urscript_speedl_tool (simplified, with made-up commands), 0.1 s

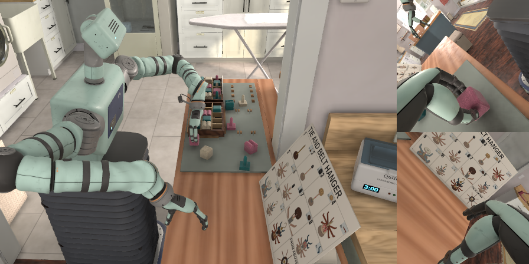R -52 705 589, 0 100 0, 100 0 -8, 81, tips 13 -10 103, 18 89 104, 3 90 105. L -37 792 1112, 0 100 0, 6 0 100, 33, tips 13 -16 105, 18 -61 106, 3 -62 105. Base. Camera 849, -1 57 82, 100 3 0

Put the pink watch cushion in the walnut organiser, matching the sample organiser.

right: speedl(in_tool([0.000, 0.000, 0.000, 0.00, 0.00, 0.00]), a=5)
right: rq_move(0)
right: set_thumb([0.000, 0.000, 0.000])
right: set_index([0.000, 0.000, 0.000])
right: set_middle([0.000, 0.000, 0.000])
left: speedl(in_tool([-0.036, 0.059, -0.154, -0.02, 0.07, 0.00]), a=5)
left: rq_move(207)
left: set_thumb([0.000, 0.000, 0.000])
left: set_index([0.000, 0.000, 0.000])
left: set_middle([0.000, 0.000, 0.000])
set_base([0.000, 0.000, 0.00])
